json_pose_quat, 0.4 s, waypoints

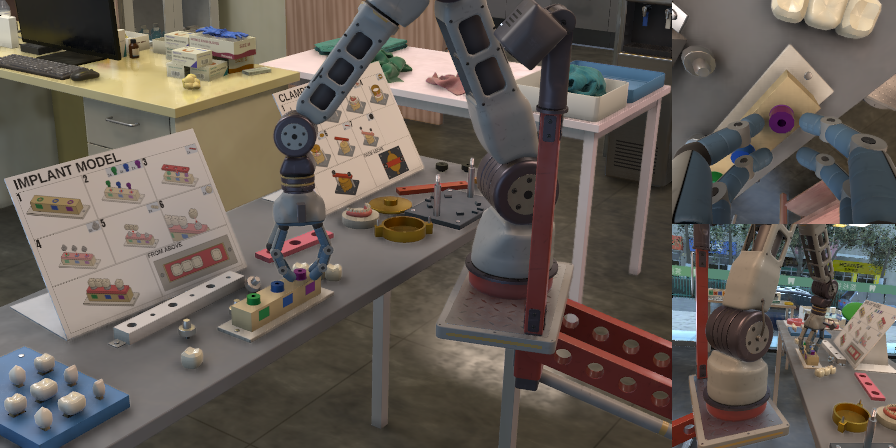R 646 216 67, -7 12 -99, -90 -43 1, 32, tips 19 -25 146, 18 22 146, -18 20 146, -18 -20 146. Base. Camera 82 1785 826, 28 -88 -37, -95 -30 0
{"arm": {"position": [0.646, 0.216, 0.067], "rotation": [0.033, -0.843, 0.534, 0.063], "gripper": 0.032, "thumb": [0.019, -0.025, 0.146], "index": [0.018, 0.022, 0.146], "middle": [-0.018, 0.020, 0.146], "ring": [-0.018, -0.020, 0.146]}, "base": [0.000, 0.000, 0.000]}

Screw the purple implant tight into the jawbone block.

{"arm": {"position": [0.638, 0.205, 0.074], "rotation": [0.008, -0.987, 0.143, 0.072], "gripper": 0.029, "thumb": [0.019, -0.022, 0.146], "index": [0.018, 0.023, 0.146], "middle": [-0.018, 0.023, 0.147], "ring": [-0.018, -0.023, 0.147]}}
